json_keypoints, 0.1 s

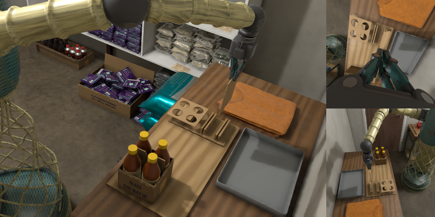R 978 -276 362, -1 2 -100, 69 -72 -2, 3. Camera 378 -1167 1051, 26 71 -66, 96 -27 9
{"arm": {"points": [978.4, -277.8, 482.3, 969.6, -267.5, 362.5, 985.7, -284.3, 362.1]}}

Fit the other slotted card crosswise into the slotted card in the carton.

{"arm": {"points": [939.9, -296.6, 514.9, 932.9, -286.8, 395.1, 946.9, -301.1, 394.7]}}
